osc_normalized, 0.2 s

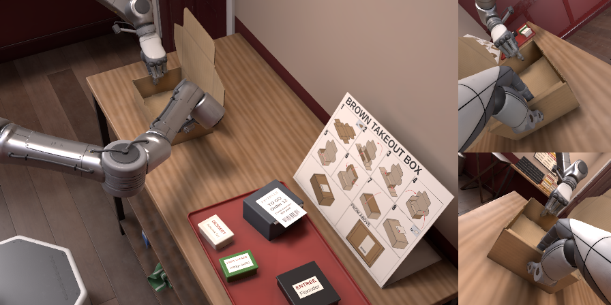R 673 -145 55, 2 21 -98, 4 98 21, 0, tips 18 44 131, 18 62 134, 7 49 68, -12 46 60. L 674 108 59, 0 -7 -100, -1 100 -7, 0, tips 17 -41 133, 18 -60 133, 7 -49 68, -11 -47 61. Base. Camera 163 -1462 1333, 32 64 -70, 89 -45 -1

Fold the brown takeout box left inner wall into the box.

[0.000, 0.000, 0.000, 0.000, 0.000, 0.000, 1.00, 0.000, 0.000, 0.000, 0.000, 0.000, 0.000, 0.000, 0.000, 0.000, 0.000, 0.000, 0.000, -0.003, 0.006, 0.005, -0.242, -0.005, 0.000, 1.00, 0.000, 0.000, 0.000, 0.000, 0.000, 0.000, 0.000, 0.000, 0.000, 0.000, 0.000, 0.000, 0.000, 0.000, 0.000]
